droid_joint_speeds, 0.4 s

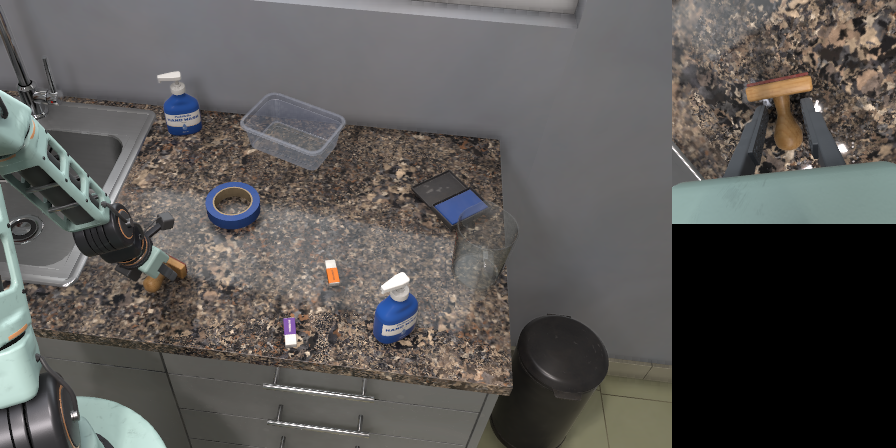R joints -27 35 -25 137 -8 -9 41, 474 -9 18, 37 -17 -92, -41 -91 0, 36. Torso joints 262. Camera -277 -407 1049, 66 6 -75, 12 -99 2

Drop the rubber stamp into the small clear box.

[0.03, 0.05, 0.02, -0.01, -0.01, -0.04, -0.01, 0.88, 0.000]
